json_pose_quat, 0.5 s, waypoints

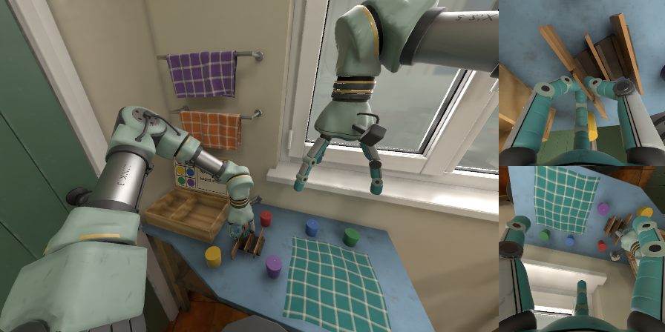R 446 81 367, 0 0 -100, 0 100 0, 142, tips 0 -82 147, 71 41 147, -71 41 147. L 435 318 37, 0 0 -100, 24 -97 0, 0, tips 0 10 144, 5 -4 143, -5 -4 142. Base. Head 34 28. Camera 101 53 550, 73 49 -47, 56 -83 0
{"right": {"position": [0.446, 0.081, 0.367], "rotation": [0.001, -0.001, -1.000, 0.000], "gripper": 0.142, "thumb": [0.000, -0.082, 0.147], "index": [0.071, 0.041, 0.147], "middle": [-0.071, 0.041, 0.147]}, "left": {"position": [0.435, 0.318, 0.037], "rotation": [0.001, 0.993, 0.121, 0.000], "gripper": 0.000, "thumb": [0.000, 0.010, 0.144], "index": [0.005, -0.004, 0.143], "middle": [-0.005, -0.004, 0.142]}, "base": [0.000, 0.000, 0.000], "head": [0.593, 0.486]}

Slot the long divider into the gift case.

{"left": {"position": [0.435, 0.329, 0.096], "gripper": 0.021, "thumb": [0.000, -0.012, 0.130], "index": [-0.020, 0.012, 0.120], "middle": [0.018, 0.011, 0.121]}}
